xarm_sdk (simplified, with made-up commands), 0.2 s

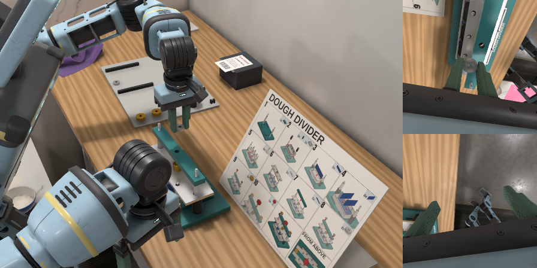R 468 -363 1058, 0 0 -100, -64 -77 0, 110. L 495 75 1023, -1 0 -100, -88 -48 1, 23. Base. Camera 577 -953 1789, -2 79 -61, 100 2 -1
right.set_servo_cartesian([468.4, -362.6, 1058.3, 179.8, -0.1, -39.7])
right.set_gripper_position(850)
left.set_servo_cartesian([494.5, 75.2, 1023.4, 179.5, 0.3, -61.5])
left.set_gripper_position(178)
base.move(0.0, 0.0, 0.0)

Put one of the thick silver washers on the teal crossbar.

right.set_servo_cartesian([468.3, -362.6, 1058.3, 179.9, 0.0, -39.7])
left.set_servo_cartesian([512.2, 26.6, 1033.6, 179.9, -0.2, -61.0])
left.set_gripper_position(0)
